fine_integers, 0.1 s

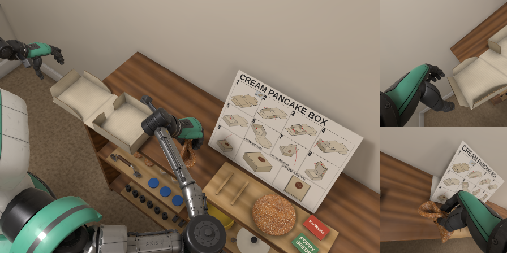R 534 -164 904, 0 0 -100, 93 -36 0, 8, tips 15 32 125, 21 54 126, 4 56 125, -13 50 122, -27 50 110. L 478 420 899, 8 -1 -100, -100 3 -8, 74, tips 15 -2 125, 21 -91 125, 4 -91 125, -13 -92 122, -28 -94 108. Base. Camera 13 -578 1948, 45 35 -82, 61 -79 0
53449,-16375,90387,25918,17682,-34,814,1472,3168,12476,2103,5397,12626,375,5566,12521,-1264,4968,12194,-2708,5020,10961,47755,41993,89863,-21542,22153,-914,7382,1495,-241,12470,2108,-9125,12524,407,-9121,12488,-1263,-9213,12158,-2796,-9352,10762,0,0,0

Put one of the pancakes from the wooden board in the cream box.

52986,-11177,90550,24706,19339,-33,19,1494,3498,12414,2085,5110,12548,375,5366,12521,-1264,4668,12194,-2708,4920,10961,47757,42006,89840,-21546,22158,-926,7414,1473,-289,12469,2106,-9140,12523,409,-9135,12490,-1261,-9227,12158,-2785,-9374,10802,2,0,1
